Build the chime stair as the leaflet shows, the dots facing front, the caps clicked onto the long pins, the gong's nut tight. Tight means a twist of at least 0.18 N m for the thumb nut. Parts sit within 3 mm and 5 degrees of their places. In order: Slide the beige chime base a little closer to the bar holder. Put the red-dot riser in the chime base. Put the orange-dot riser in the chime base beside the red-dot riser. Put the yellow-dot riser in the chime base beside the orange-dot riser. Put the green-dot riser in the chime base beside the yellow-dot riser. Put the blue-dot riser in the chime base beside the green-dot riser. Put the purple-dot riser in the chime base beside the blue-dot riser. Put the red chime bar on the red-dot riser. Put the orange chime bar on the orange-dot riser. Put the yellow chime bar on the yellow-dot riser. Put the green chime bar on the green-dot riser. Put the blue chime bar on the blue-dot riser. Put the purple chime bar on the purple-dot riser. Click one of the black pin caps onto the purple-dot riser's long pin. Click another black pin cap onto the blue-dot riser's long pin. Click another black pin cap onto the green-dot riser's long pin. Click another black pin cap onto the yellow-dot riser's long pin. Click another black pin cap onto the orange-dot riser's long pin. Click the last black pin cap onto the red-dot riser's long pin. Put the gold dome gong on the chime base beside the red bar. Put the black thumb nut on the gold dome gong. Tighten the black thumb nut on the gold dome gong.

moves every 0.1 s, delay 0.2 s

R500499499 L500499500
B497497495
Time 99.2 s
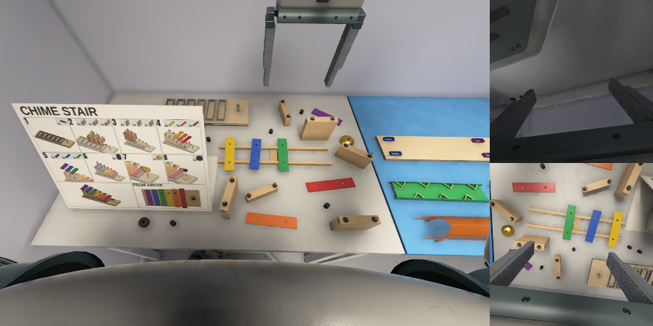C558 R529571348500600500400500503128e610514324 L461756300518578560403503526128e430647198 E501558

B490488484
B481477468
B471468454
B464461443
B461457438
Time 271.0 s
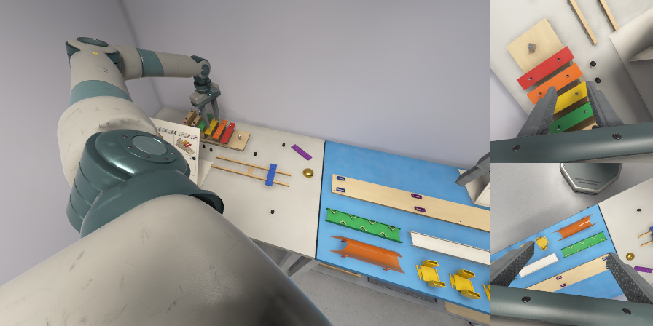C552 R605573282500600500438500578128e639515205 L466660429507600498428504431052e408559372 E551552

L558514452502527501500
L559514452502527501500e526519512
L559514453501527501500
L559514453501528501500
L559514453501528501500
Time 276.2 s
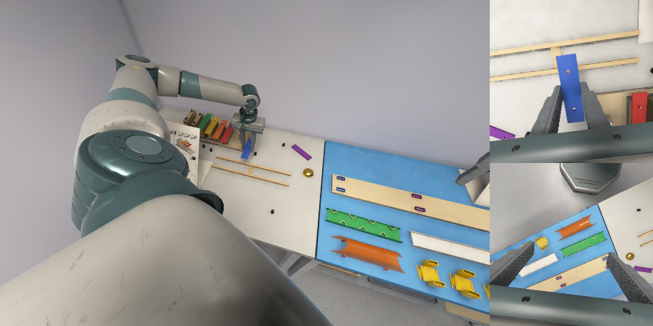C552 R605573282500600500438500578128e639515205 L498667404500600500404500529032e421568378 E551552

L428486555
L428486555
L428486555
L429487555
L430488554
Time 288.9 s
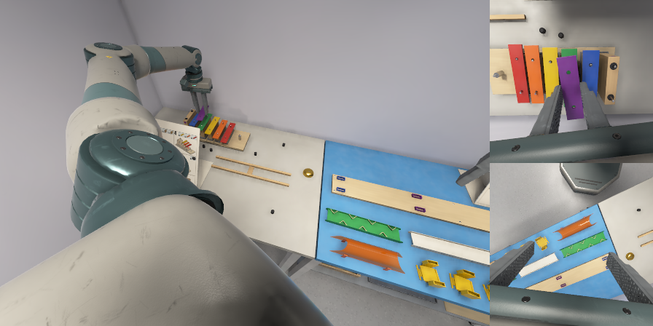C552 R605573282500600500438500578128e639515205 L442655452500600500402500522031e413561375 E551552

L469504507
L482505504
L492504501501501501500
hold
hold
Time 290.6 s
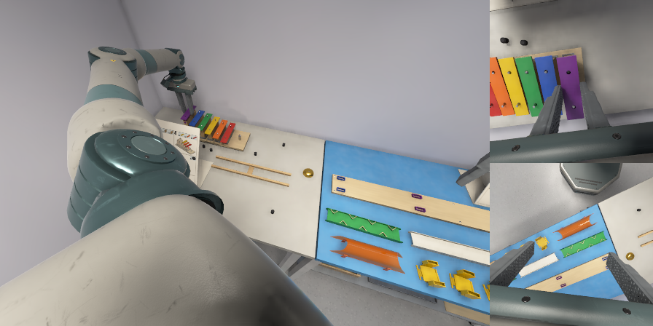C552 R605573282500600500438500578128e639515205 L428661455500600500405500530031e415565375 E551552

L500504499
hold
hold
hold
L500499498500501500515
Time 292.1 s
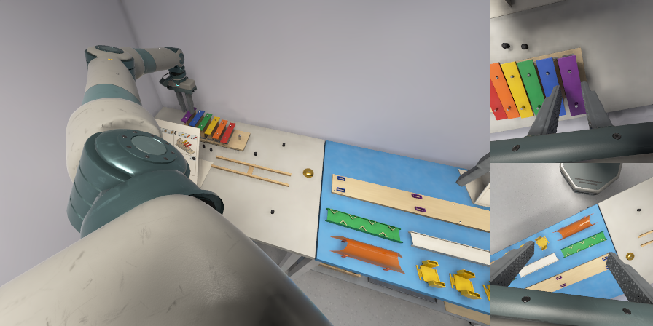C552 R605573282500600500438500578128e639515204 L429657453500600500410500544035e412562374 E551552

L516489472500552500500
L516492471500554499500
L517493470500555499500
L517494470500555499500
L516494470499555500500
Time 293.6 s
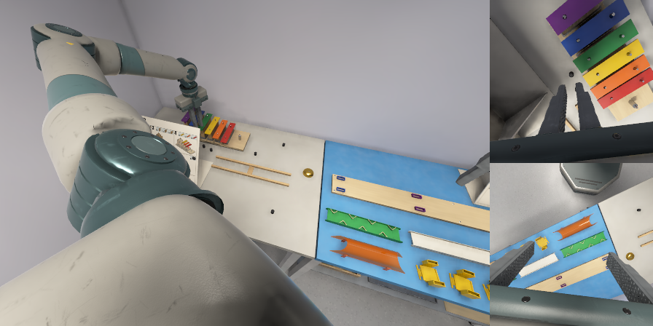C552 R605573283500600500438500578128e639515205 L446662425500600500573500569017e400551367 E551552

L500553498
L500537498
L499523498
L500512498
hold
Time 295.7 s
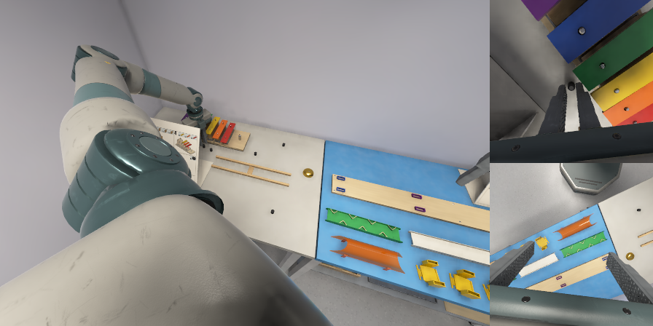C552 R605573282500600500438500578128e639515205 L446687425500600499574501568017e409564372 E551552

L500505499501500500500
hold
hold
L500499498500500500483
hold
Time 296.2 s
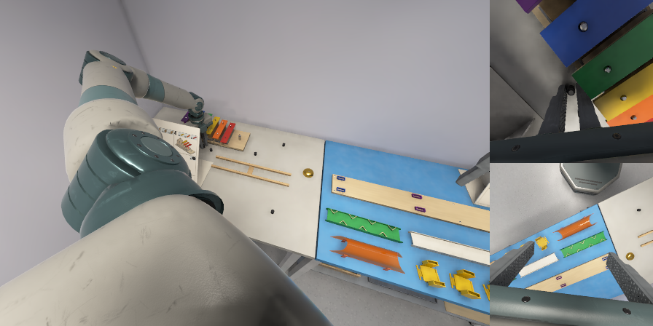C552 R605573282500600500438500578128e639515205 L446691425500600500574500568017e410566372 E551552

hold
hold
L500498499
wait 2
L499485499
L499469499
L499448499
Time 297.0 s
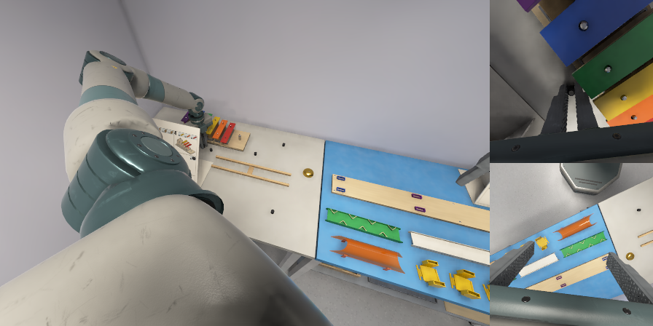C552 R605573282500600500438500578128e639515205 L446690424500600500574500568013e410566372 E551552

L500432498
L500423498
L500423499
L497435505500497500500
L494449513499494500500
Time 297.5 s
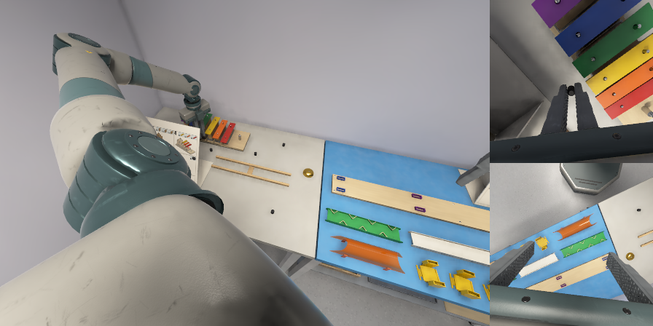C552 R605573282500600500438500578128e639515205 L446666425500600501573500568013e401552368 E551552

L487465529499486500500
L482477544500480500500
L477488557500474500500
L474495562501471500500
L475500560501472500500
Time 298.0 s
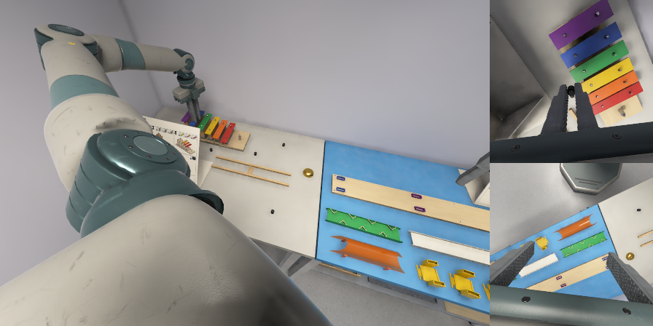C552 R605573283500600500438500578128e639515205 L441651437500600499559501581013e402552369 E551552

L476503556501474500500e548532526
L480507546501478501500
L484510538501482501500
L489511525501487502500
L493510514
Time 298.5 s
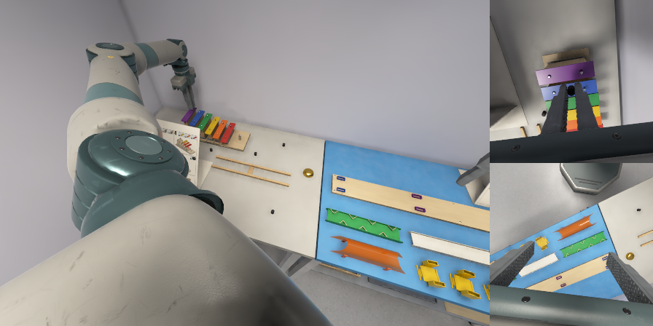C552 R605573282500600500438500578128e639515204 L433653459502600499528501596013e420564378 E551552

L496507506501496501500
hold
hold
hold
hold
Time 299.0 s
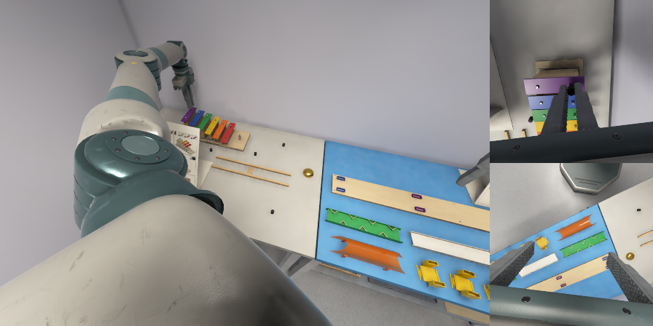C552 R605573282500600500438500578128e639515204 L431656463501600499522500598013e428569380 E551552

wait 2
L500499497
L500500497
L500501497
L500503497
L500505497
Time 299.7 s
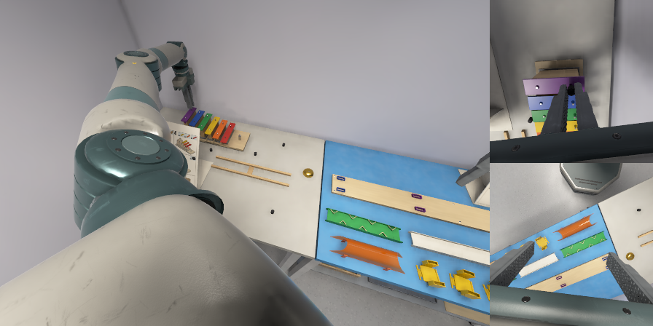C552 R605573282500600500438500578128e639515205 L431657463501600499522500598013e428569380 E551552

L500506497
L500506498
L500506498
L500505498
L500504498
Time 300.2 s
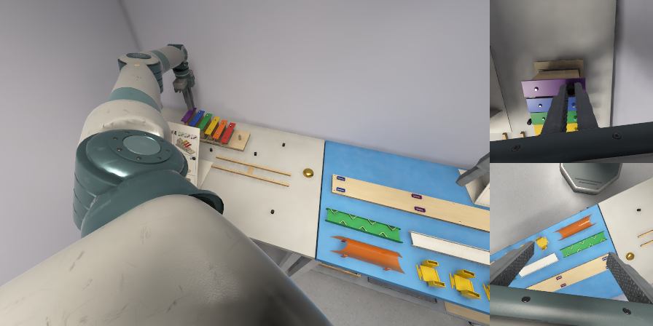C552 R605573282500600500438500578128e639515205 L431660463501600499522500598013e429570381 E551552

L500503497
L501505497
L500506497
L500507498
L500499498500500500500
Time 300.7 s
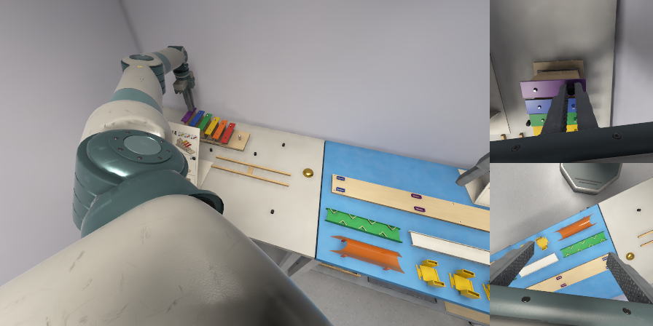C552 R605573283500600500438500578128e639515205 L430661464501600500521500598013e430571381 E551552

hold
hold
hold
hold
hold
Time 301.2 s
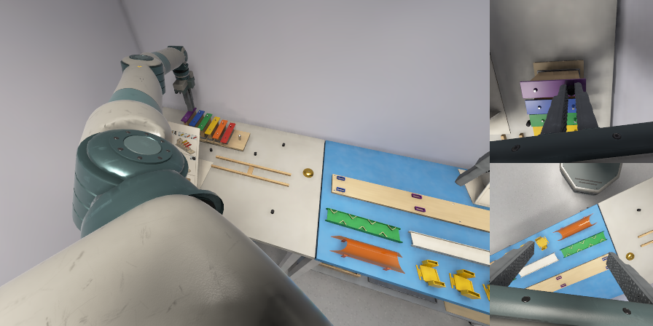C552 R605573283500600500438500578128e639515205 L431661463501600500521500598013e429571381 E551552

L501499498500500500514
L501499498500500500508
L501498497
L501488497500501500500
L501477495500502500500
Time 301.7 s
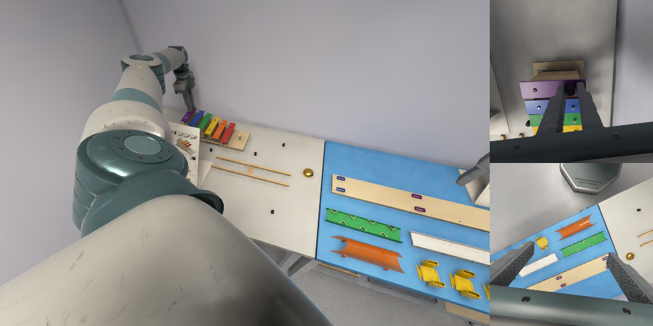C552 R605573282500600500438500578128e639515204 L431661463501600500521500598021e430571380 E551552

L504473490501508500500
L509477481501516500500
L515487471501528500500
L520497462500536500511
L524505456500542500500
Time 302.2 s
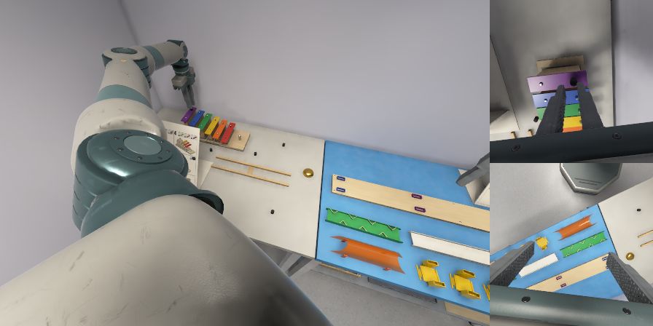C552 R605573282500600500438500578128e639515204 L433654459500600501536499593021e418564377 E551552

L526510453500544500500
L527513452500545500500
L527514452499546499500
L527515453499546499500
L526516454499545499500
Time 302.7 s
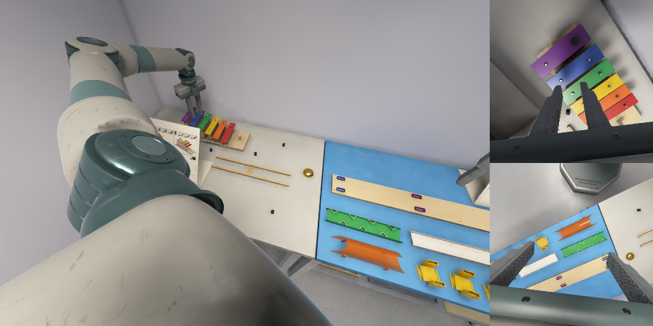C552 R605573282500600500438500578128e639515205 L443658442499600501582500557032e406557371 E551552

L526521454499544500500
L524526456500543500500
L522535460500538500500
L519543466500532499500
L514545475499523499500
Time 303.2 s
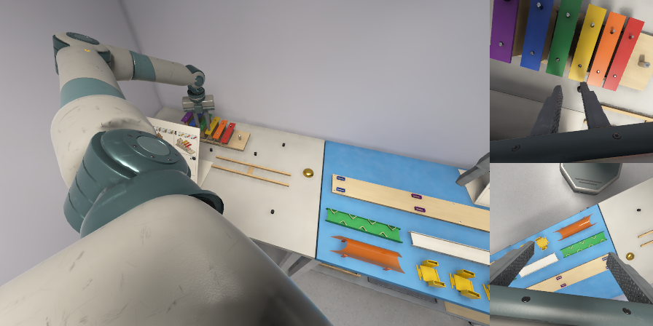C552 R605573282500600500438500578128e639515205 L453667425500600501600500500032e404555370 E551552

L508541484499515500500
L504530491
L501520495500503500500
hold
hold
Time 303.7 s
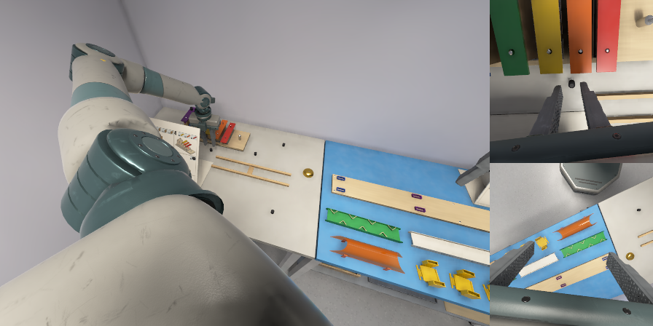C552 R605573282500600500438500578128e639515205 L456682418500600500598500479032e408562371 E551552

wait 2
L500499499
hold
L500500499
L500504498
L500510498
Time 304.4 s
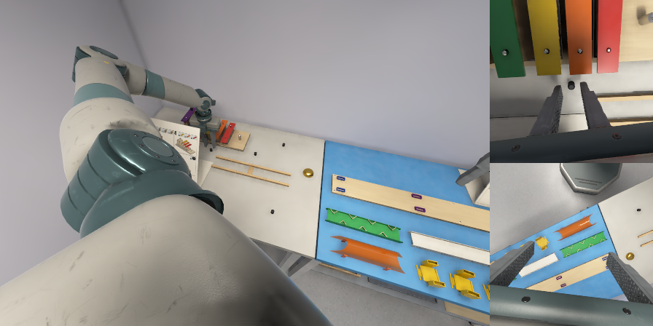C552 R605573282500600500438500578128e639515205 L456684418500600500598500479032e408563372 E551552

L500515498
L500518498
L500516499
L500511499e507506503
hold
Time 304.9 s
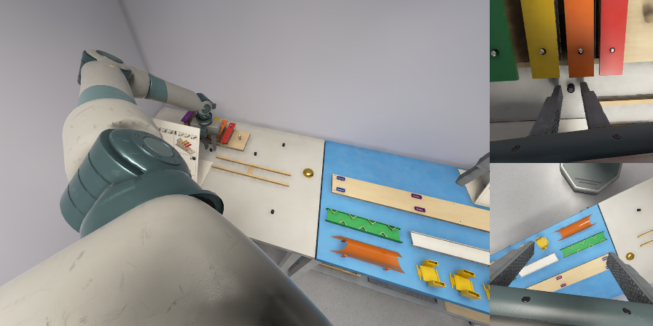C552 R605573282500600500438500578128e639515205 L456689418500600500598500479032e410566372 E551552

L500501499
hold
L499499498500500500468
hold
L500499499
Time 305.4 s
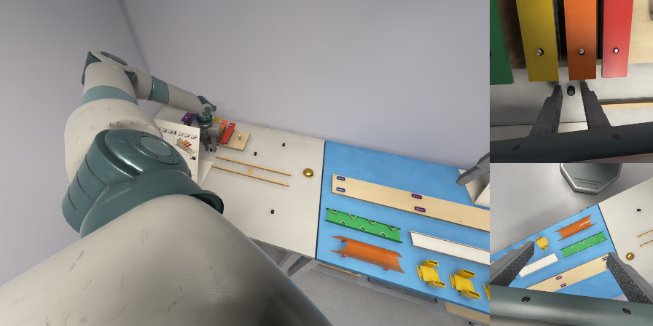C552 R605573282500600500438500578128e639515205 L456691418500600500598500479027e411567373 E551552

hold
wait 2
L500486498
L500471499
L499451501500499500500
L498438503500497500500
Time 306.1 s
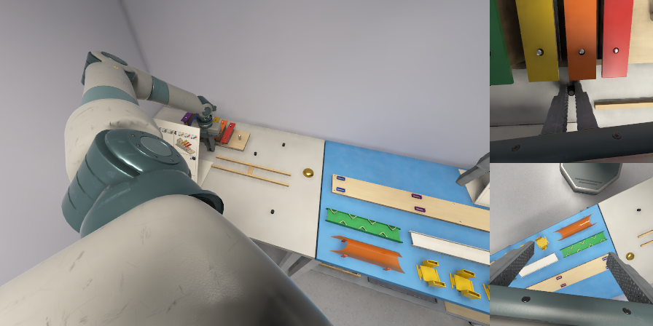C552 R605573282500600500438500578128e639515205 L456690418500600500598500479013e410565372 E551552

L495434511500490500500
L491438521500482500500
L487450533500474500500
L483463542500467500500
L482475547500463500500
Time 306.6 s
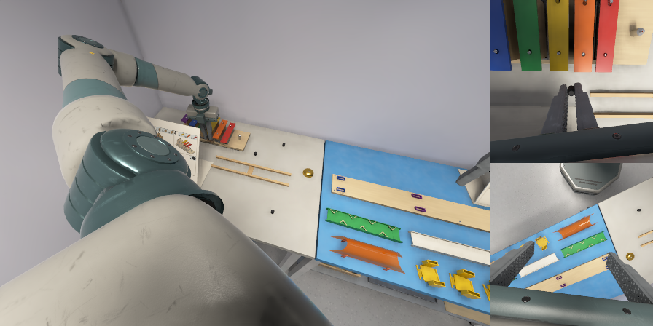C552 R605573282500600500438500578128e639515205 L455667423500600501600500491013e403555370 E551552

L481483550500461500500
L480488551500460501500
L480491551501460501500
L481494549501461501500
L482497545501464501500
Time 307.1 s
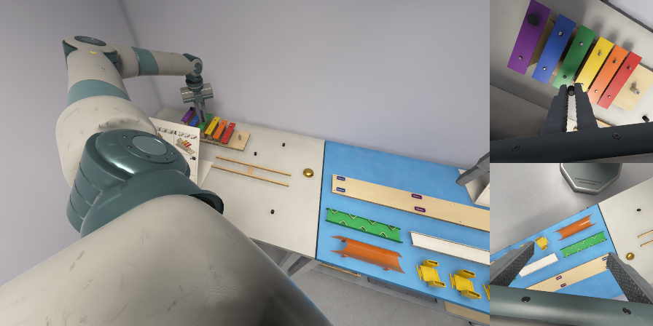C552 R605573282500600500438500578128e639515205 L448658442500600499591500541013e410560373 E551552

L485502537501470501500
L488506528501477501500
L492508517501485501500
L495507509
L498504503
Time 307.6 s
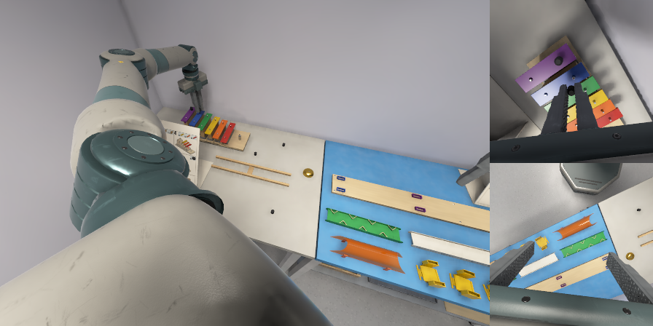C552 R605573282500600500438500578128e639515204 L442658458500600499565500576013e423568379 E551552

hold
hold
L500499498501500500500
hold
hold
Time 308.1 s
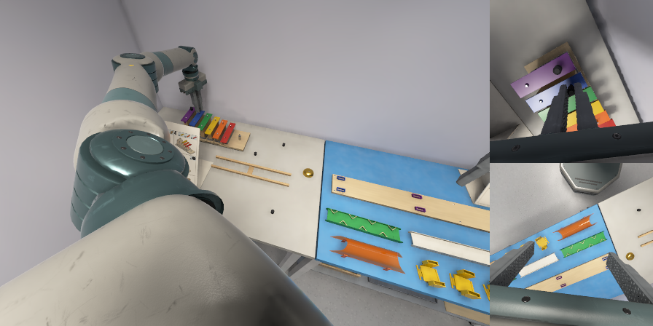C552 R605573282500600500438500578128e639515205 L441660460500600500562500579013e425570379 E551552

hold
hold
L499500498
L499501498
L499503498e507502503
L500505498e508502503
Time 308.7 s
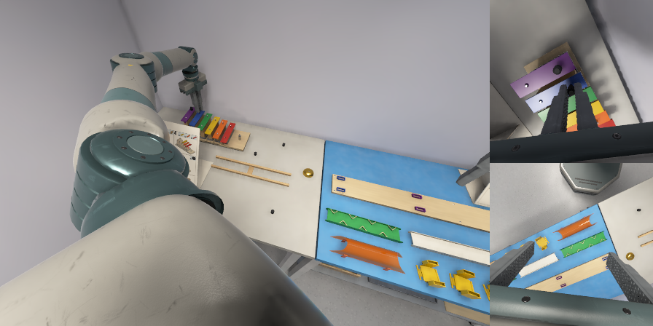C552 R605573282500600500438500578128e639515205 L441661460500600501562500579013e425570379 E551552

L500506498
L500506498
L500506498
L500505499
L500504499
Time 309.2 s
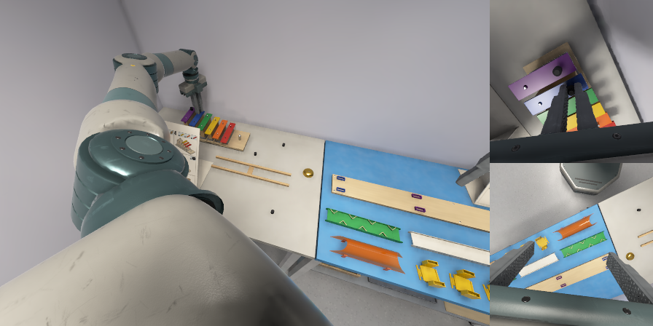C552 R605573282500600500438500578128e639515205 L441663460500600501562500579013e426570379 E551552

L500504498
L500505498
L500507498
L500508499
L500499499
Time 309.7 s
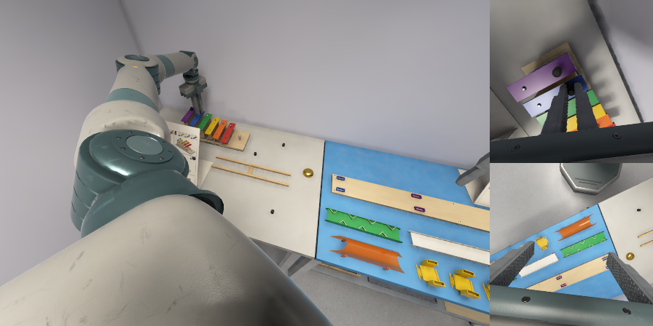C552 R605573283500600500438500578128e639515205 L441664461500600501562499579013e427571380 E551552

hold
hold
hold
hold
hold
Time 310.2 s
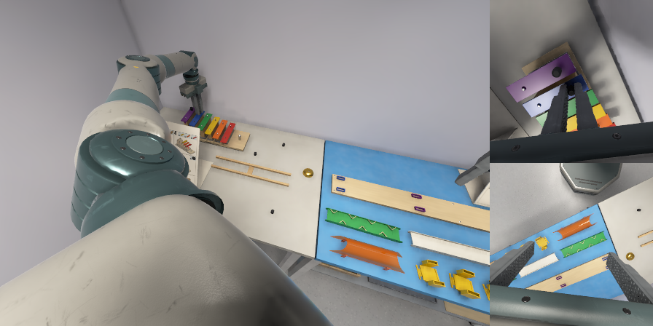C552 R605573283500600500438500578128e639515205 L441664461500600500562500579013e427571380 E551552

L500499498500500500514
L500499498500500500508
L500499498
hold
L500494498
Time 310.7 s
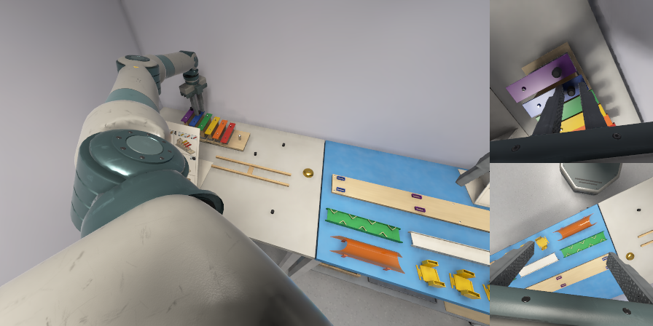C552 R605573282500600500438500578128e639515205 L441665460500600500562500579020e427571380 E551552

L501483497
L506475494500498500500
L517475487500494500500
L531484477500489500500
L546496467500484500500
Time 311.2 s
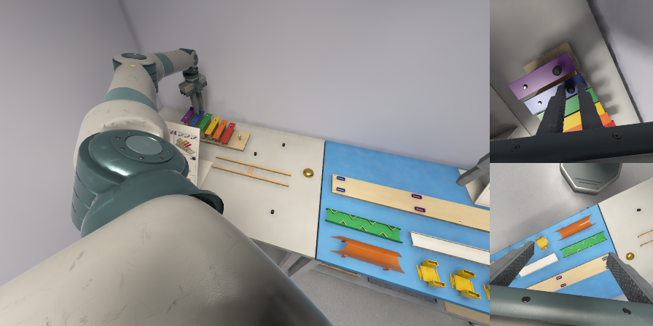C552 R605573282500600500438500578128e639515204 L442660460500600500561500579021e423568379 E551552

L557507460500480500511
L563514456500478500500
L565518455500477500500
L566520454499477499500
L565521454499478499500e516512505
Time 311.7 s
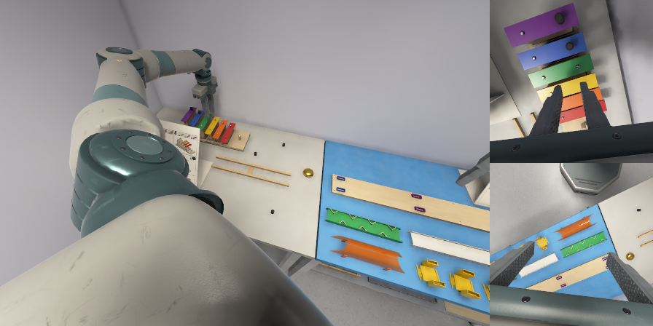C552 R605573282500600500438500578128e639515205 L461661447499600501540500591032e419566377 E551552

L565521454499478499500e523514508
L566521454500478499500
L565521454500477500500
L565522455500477500500
L562523457500478499500
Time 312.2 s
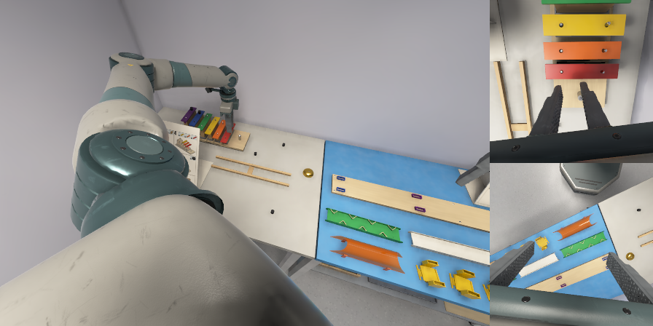C552 R605573282500600500438500578128e639515205 L487670429499600500511500599032e426571380 E551552

L556524461500481499500
L545524468500485499500
L532521476499489500500
L519516485499493500500
L510511492500496500500
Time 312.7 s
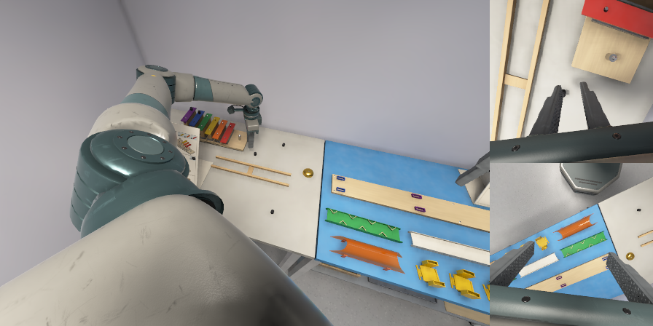C552 R605573282500600500438500578128e639515205 L509680414499600500484500599032e438581381 E551552

hold
hold
hold
hold
L500504498500500499500
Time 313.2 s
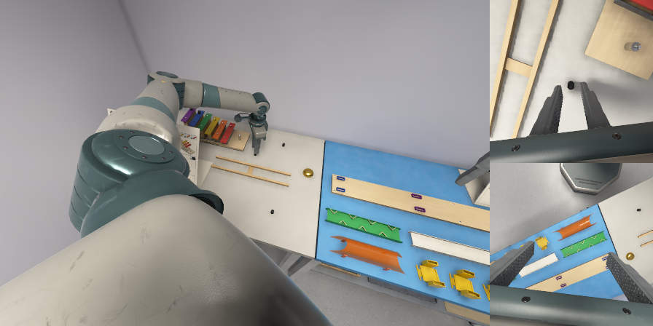C552 R605573282500600500438500578128e639515205 L513684411499600500479500598032e441583381 E551552

L500511498
L500516498
L501518498
L501515498
L501510498
L500505498
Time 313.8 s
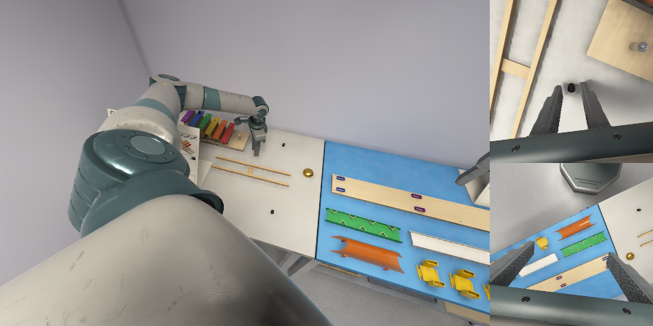C552 R605573282500600500438500578128e639515205 L513689411500600500479500598032e442586380 E551552

hold
L499500499
L499499499500500500468
hold
hold
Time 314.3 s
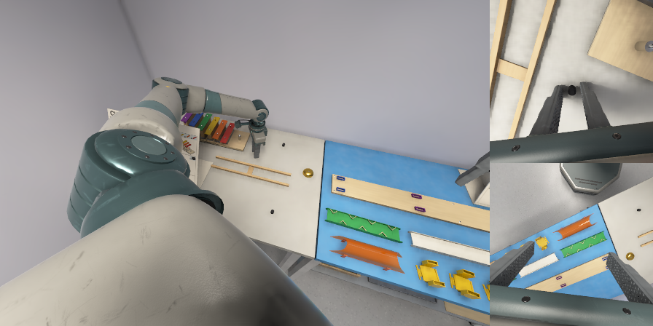C552 R605573282500600500438500578128e639515205 L513691411500600500479500598029e442587380 E551552

hold
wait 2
L496488502e498492502
L489477507
L475467517500502500500
L462463526500503500500
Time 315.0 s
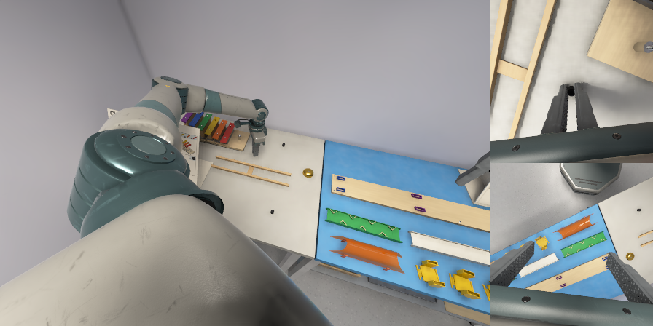C552 R605573282500600500438500578128e639515205 L512689412500600500479500598013e441585380 E551552

L450463536500504500500
L443465540500504500500
L440467543500505500500
L438469544500505500500
L438469544500505500500
